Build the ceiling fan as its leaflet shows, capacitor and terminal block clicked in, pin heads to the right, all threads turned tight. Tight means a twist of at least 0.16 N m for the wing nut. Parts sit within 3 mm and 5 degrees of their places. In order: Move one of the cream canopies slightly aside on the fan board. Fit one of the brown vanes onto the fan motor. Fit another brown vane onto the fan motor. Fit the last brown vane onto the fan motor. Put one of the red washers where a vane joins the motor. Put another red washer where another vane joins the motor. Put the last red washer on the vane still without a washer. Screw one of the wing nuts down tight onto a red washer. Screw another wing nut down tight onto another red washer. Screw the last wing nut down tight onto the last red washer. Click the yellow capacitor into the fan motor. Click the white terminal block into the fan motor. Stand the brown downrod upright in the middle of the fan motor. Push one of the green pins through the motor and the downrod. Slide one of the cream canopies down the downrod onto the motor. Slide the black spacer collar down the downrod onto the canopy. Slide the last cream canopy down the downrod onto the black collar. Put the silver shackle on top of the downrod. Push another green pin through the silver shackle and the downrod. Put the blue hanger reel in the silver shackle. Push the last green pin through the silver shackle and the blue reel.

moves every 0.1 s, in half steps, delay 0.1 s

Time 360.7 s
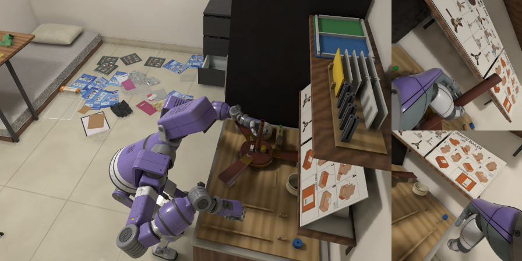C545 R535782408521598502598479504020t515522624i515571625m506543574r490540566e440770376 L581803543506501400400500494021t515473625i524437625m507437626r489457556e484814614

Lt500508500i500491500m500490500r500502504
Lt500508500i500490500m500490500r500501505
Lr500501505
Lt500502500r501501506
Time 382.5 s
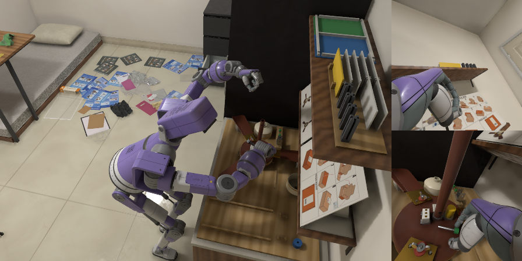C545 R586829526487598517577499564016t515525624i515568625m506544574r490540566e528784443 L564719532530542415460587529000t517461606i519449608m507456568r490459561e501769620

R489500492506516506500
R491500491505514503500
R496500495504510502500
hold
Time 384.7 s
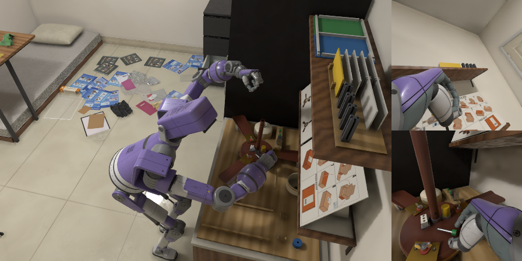C545 R584830523472585545584500554015t516525624i515568625m506544574r490540566e525793435 L564719532530542415460587529000t517461606i519449608m507456568r490459561e501769620

Rt499504500i500495500
Rt499504500i500495500
Rt499504500i500495500
Rt499504500i501494500
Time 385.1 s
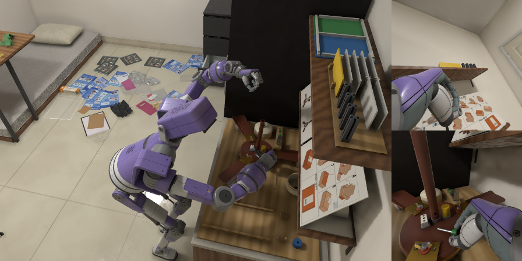C545 R584830523472585545584500554008t516530624i515562626m506543574r490540566e525793435 L564719532530542415460587529000t517461606i519449608m507456568r490459561e501769620

Rt499505500i501494500
Rt499505500
Rt499504498i500496498r500500499 Li500501499
Rt500508497i501492497m500500497r500500497
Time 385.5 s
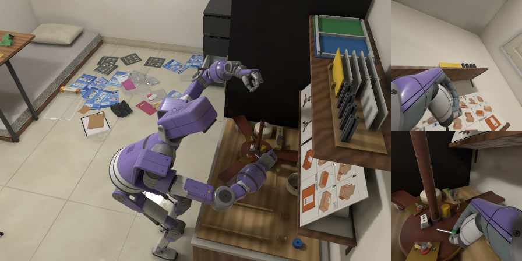C545 R584830523472585545584500554003t516533625i516558626m506543574r490540566e525793435 L564719532530542415460587529000t517461606i519449608m507456568r490459561e501769620

Rt500509497i502491497
Rt500510497m500500497r500500497
Ri501491497m500500497r500500497
Rm500500497r500500497
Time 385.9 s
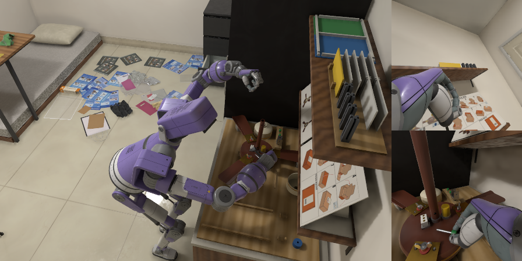C545 R584830523472585545584500554002t516533624i517557626m506544571r490540563e525793435 L564719532530542415460587529000t517461606i519449607m507456568r490459561e501769620

Rm500500497r500500497
hold
R500498500m500500497r500501497
R500480500
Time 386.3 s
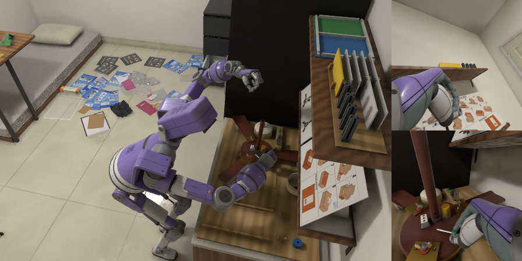C545 R584830523472585545584500554002t516533624i516557626m506544568r490540560e525793435 L564719532530542415460587529000t517461606i519449607m507456568r490459561e501769620

R499460502t500508498i501493497m500500497r500501498
R493450501500502500500t500505499i501495499m500501498r500501499
R482450499499504497500i501496499m500501500r500501501
R461456497502512492500m500500502r500500502
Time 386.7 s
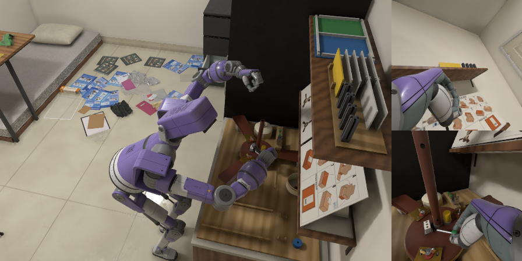C545 R583822523472585545585500553003t516533624i516557626m506544565r490542557e525790434 L564719532530542415460587529000t517461606i519449607m507456568r490459561e501769620

R442464494503522490500e483470436
R448480495504528493500
R468496496506534497500i501494498m500500501r500500501
R489512499507542504500t501507498i501493497
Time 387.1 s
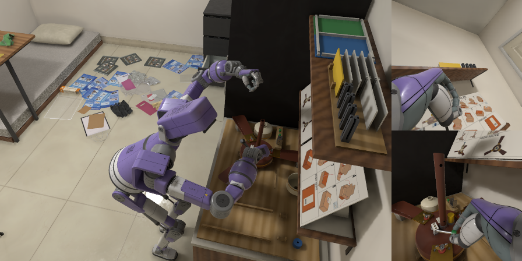C545 R574816522486585550592493538003t515533624i516558626m507544567r490542559e522784423 L564719532530542415460587529000t517461606i519449607m507456568r490459561e501769620

R503522499509550509500t501505499i500495499
R510522503509546509500i500495499
R510518503507538508500 Li500502499
R510518503504536509500
